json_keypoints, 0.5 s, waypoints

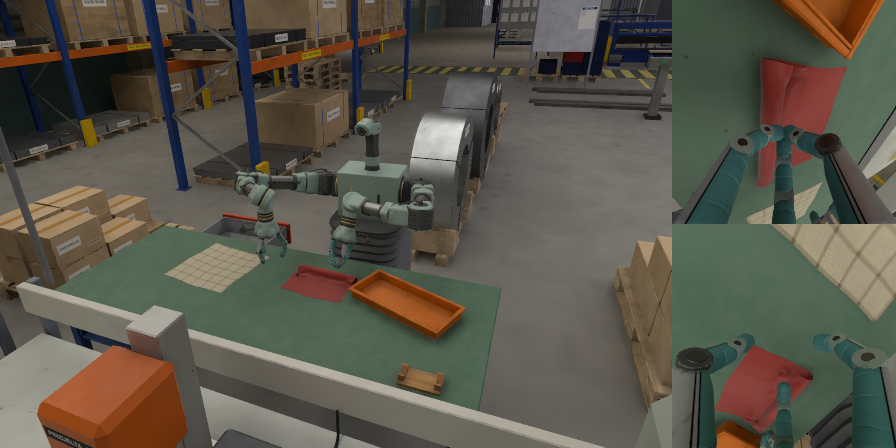R 507 -272 960, 0 0 -100, -100 8 0, 75, tips 0 -46 147, 39 23 147, -40 23 147. L 429 -24 917, 43 -13 -89, 79 53 30, 0, tips 0 7 147, 6 -4 148, -7 -4 147. Base. Camera 1850 511 1814, -84 -32 -43, -34 94 -3
{"right": {"points": [507.0, -271.4, 1080.1, 554.3, -275.6, 960.0, 459.2, -267.7, 960.2], "thumb": [0.0, -45.8, 146.8], "index": [39.2, 22.8, 146.5], "middle": [-39.9, 22.8, 147.1]}, "left": {"points": [377.4, -8.3, 1024.1, 436.9, -18.9, 919.9, 421.0, -29.4, 913.8], "thumb": [0.0, 6.7, 147.3], "index": [6.1, -4.1, 147.5], "middle": [-7.0, -4.0, 147.2]}, "base": [0.0, 0.0, 0.000]}

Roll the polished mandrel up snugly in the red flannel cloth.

{"right": {"points": [506.8, -271.5, 1080.0, 554.3, -275.9, 959.9, 458.8, -266.8, 960.1], "thumb": [0.0, -46.0, 146.8], "index": [39.5, 23.0, 146.6], "middle": [-40.3, 22.9, 147.1]}, "left": {"points": [335.4, -48.3, 1002.2, 417.7, -51.9, 914.3, 406.9, -67.2, 907.2], "thumb": [0.0, 1.1, 144.7], "index": [-0.5, 0.7, 143.8], "middle": [-0.8, -0.4, 143.8]}, "base": [0.2, -0.2, 0.000]}
